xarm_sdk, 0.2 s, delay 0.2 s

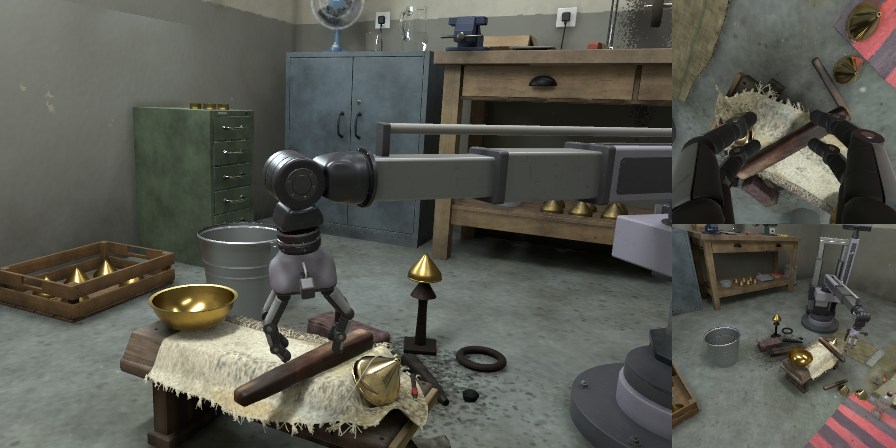R 856 53 319, -13 -8 -99, 98 -13 -12, 59, tips 18 -38 147, 18 37 146, -18 37 146, -18 -37 146. Camera 1055 792 662, -29 -93 -21, -96 29 3
arm.set_servo_cartesian([856.2, 53.4, 318.5, -173.0, 5.2, 83.2])
arm.set_gripper_position(395)
arm.move_thumb(18.4, -37.5, 146.7)
arm.move_index(18.4, 37.0, 146.5)
arm.move_middle(-18.4, 37.0, 146.4)
arm.move_ring(-18.4, -37.0, 146.5)

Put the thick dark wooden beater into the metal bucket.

arm.set_servo_cartesian([873.6, 20.3, 320.8, -175.1, 9.6, 58.0])
arm.set_gripper_position(396)
arm.move_index(18.4, 37.8, 146.5)
arm.move_middle(-18.4, 37.8, 146.5)
arm.move_ring(-18.4, -37.8, 146.5)
